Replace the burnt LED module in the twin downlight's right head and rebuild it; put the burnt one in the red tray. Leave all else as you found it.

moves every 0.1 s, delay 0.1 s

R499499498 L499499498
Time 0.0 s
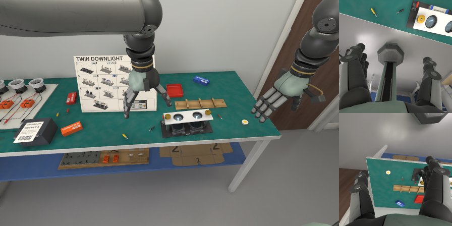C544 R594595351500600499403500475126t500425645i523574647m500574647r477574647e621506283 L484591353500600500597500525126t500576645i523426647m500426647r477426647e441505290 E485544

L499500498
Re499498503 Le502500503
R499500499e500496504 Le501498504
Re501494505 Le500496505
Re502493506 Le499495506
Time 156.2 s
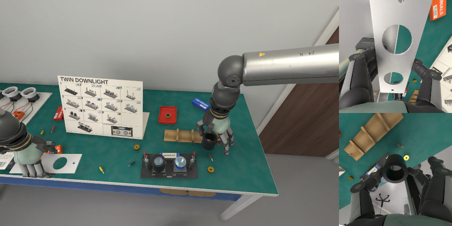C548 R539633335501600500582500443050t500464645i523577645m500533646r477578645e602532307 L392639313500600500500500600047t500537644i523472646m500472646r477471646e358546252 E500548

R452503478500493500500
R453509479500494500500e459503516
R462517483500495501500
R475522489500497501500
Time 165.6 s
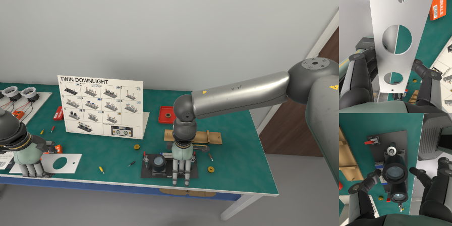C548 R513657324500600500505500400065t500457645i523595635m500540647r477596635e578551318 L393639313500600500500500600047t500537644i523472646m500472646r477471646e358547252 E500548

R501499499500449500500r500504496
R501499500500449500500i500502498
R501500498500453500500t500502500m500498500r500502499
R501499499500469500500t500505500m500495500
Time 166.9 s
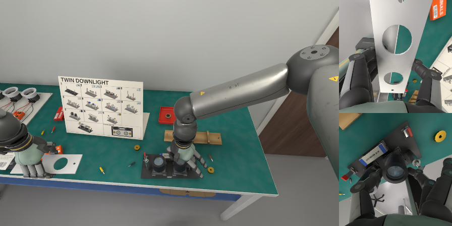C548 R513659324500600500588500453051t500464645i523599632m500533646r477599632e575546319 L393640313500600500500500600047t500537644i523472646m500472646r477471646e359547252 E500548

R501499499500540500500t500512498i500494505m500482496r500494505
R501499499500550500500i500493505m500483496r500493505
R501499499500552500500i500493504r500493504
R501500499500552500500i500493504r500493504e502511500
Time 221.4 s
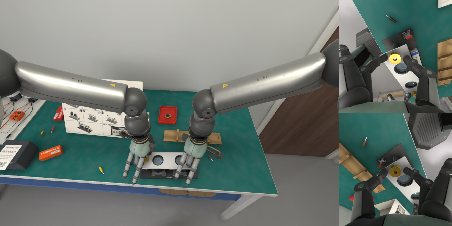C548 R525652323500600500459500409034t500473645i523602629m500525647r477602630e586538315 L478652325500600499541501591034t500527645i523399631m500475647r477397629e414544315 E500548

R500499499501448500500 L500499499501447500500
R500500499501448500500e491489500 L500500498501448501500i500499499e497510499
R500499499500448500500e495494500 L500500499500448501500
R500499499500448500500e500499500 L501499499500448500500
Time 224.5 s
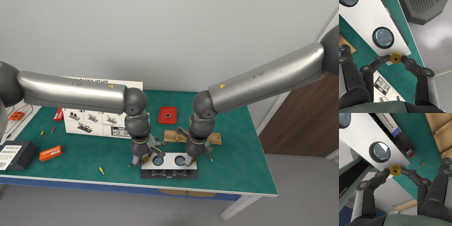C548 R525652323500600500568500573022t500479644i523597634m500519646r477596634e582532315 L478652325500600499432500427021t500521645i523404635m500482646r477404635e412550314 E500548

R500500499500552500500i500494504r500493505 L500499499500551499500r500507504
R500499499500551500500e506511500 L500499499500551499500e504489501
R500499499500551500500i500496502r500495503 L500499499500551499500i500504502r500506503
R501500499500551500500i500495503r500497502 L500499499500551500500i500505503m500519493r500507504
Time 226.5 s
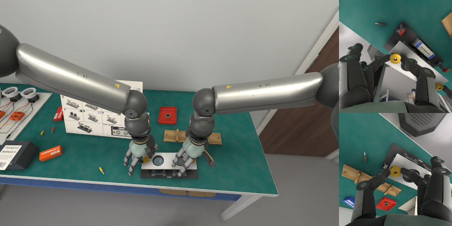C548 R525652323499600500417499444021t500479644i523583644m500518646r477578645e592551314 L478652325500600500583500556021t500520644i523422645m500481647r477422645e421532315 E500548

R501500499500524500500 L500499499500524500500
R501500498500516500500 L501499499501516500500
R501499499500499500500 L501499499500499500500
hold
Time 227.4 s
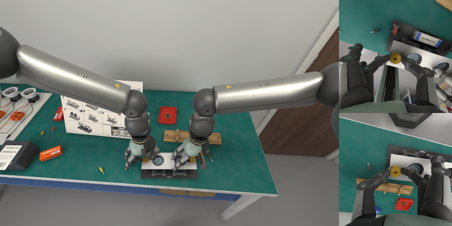C548 R525652323499600500403499477021t500479644i523583644m500519646r477577645e592551314 L478652325500600499597500523021t500521644i523422645m500481646r477422645e421533315 E500548

R501499499500524500500
R500499499500531500500e499501501
R500499500500533500500e497492502
R501499501501534500500
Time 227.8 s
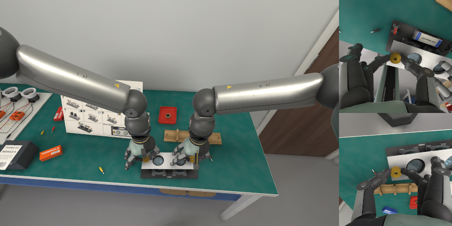C548 R525652323499600499401499511020t500480644i523583644m500519646r477577645e592552314 L478652326500600499597500523021t500521644i523422645m500481646r477422645e421533315 E500548

R501500502501533500500
R502500502500526500500
R501499499500492500500
hold
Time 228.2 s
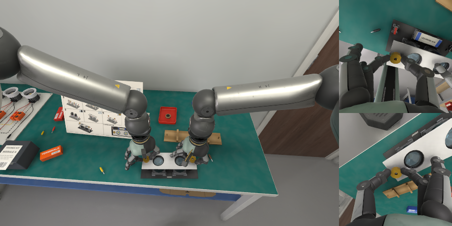C548 R525652323499600499411499546020t500481644i523583644m500519646r477577645e593553314 L478653326500600499597500523021t500521644i523422645m500482646r477422645e421533315 E500548

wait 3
Rt500506498m500487496 Lt500492498m500513495
Rt500501499m500497499 Lt500498499m500503499
Rt500499500m500501500 Lt500501500m500499500
hold
Rt500499500 Lt500501500
Rt500499500m500500499 Lt500501500m500500499
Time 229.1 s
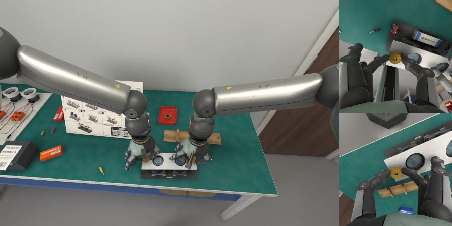C548 R525652323499600499406499533024t500480644i523583644m500521647r477577645e592552314 L478652325500600499597500523025t500522645i523422645m500479647r477422645e421533315 E500548

Rt500496500m500503500 Lt500504500m500497500
Rt500492501i500508495m500508500r500510495 Lt500508500i500490495m500492500r500490495
Rt500488501i500512493m500513500r500514492 Lt500511500i500486492m500489500r500485491
R500499499i500515489m500509500r500514492 Lt500509500i500483489r500482488
Rt500493500r500513491 Li500487491m500495500r500487491
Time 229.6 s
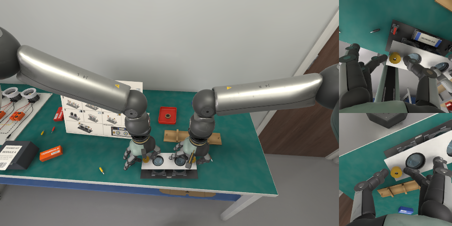C548 R525652323499600499406499533038t500473644i523589640m500528646r477585642e592552314 L478652325500600499597500523039t500529645i523414641m500472647r477414641e421533315 E500548

Rt500496500i500509493r500512491 Lt500503500i500490492r500491493
Rr500509493 Li500493495r500494495
Li500495496
R500497499i500501499 L500497499
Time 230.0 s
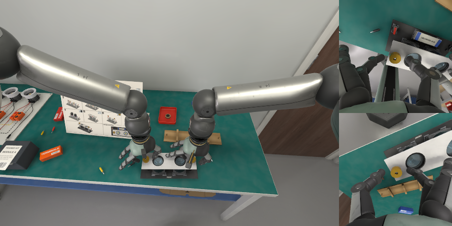C548 R525652323499600499406499533049t500466644i523602630m500533646r477600631e592552314 L478652325500600499597500523049t500534645i523400631m500467646r477400631e421533315 E500548

R500491499 L500491499
R500485499t500497500m500503500e501487500 L500483499500499500500t500503500i500498498m500497500
R500479498500497500500t500493500m500506500e498476500 L498475498500495500500t500506500m500494500
R502475496500491500500t500490500i500502498m500509500e500471498 L495470493500489500500t500509500m500491500
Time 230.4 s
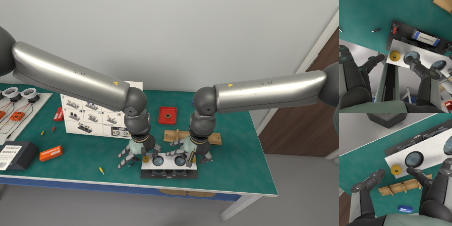C548 R525649323499600500406499533050t500466644i523601631m500534646r477602629e592549314 L478649325500600499597500524050t500534645i523399631m500467646r477398629e420531314 E500548

R506473492500478500500t500488500m500511500e506473495 L488468484500477500500t500511500m500489500
R510475487500468500500t500489500m500510500e513478492 L480470475500467501500t500511500m500490500
R513479484501463500500 L476475469500462501500
R515484483501463500500 L475482466500461500500i500498498
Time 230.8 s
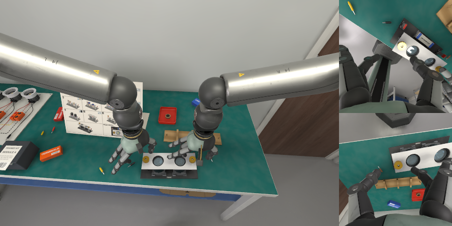C548 R528639320499600500400499504073t500454645i523601631m500545647r477602629e595538311 L473636319500600500585500553072t500545645i523399630m500456647r477398629e411524309 E500548

R517487483500462500500 L475485467499462500500e469493481
R517489483500463500500 L477487472499469501500e476494483
R517491481500462500500 L483490478499478501500e482497487
R517491481500463499500 L490494485500487501500
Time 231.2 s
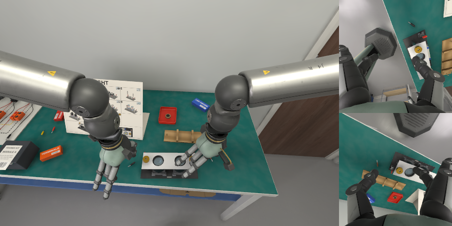C548 R535633313499600500414499450079t500451645i523601631m500548646r477602629e603533307 L463629306500600500546500589079t500549645i523399631m500453647r477398629e398521301 E500548

R519491481500463499500 L495497493500494500500
R518491481500466500500 L499499498
R515493484500474500500e516493487
R510495489500484500500
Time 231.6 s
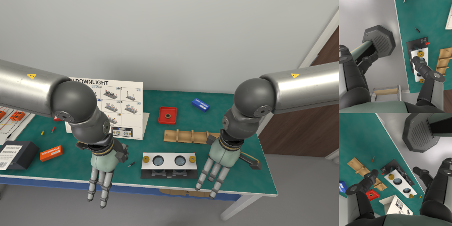C548 R543629305499600500452499413080t500450645i523601631m500548646r477602629e611530301 L460628303501600500535500594079t500549645i523399631m500453647r477398629e394521299 E500548

R505497494500492500500
hold
hold
hold
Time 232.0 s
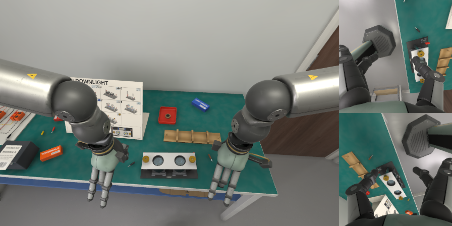C548 R545628303499600500466499406080t500450645i523601631m500548646r477602629e614528298 L460628303500600499535500594079t500549645i523399631m500453647r477398629e394521299 E500548

hold
hold
hold
hold
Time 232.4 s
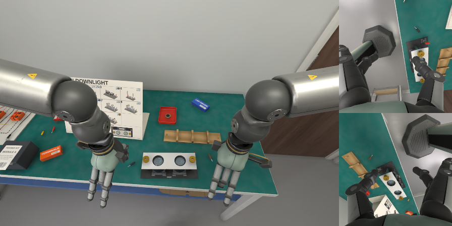C548 R545628303499600499465499406080t500450645i523601631m500548646r477602629e613528298 L460628303500600499535500594079t500549645i523399631m500453647r477398629e394521299 E500548

hold
hold
hold
hold
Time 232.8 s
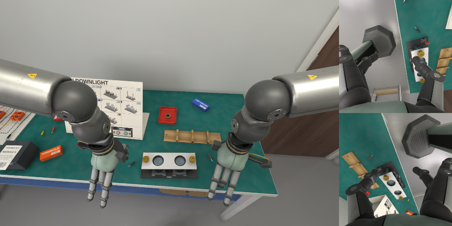C548 R545628303499600499465499406080t500450645i523601631m500548646r477602629e613528298 L460628303500600499535500594079t500549645i523399631m500453647r477398629e394521299 E500548

done
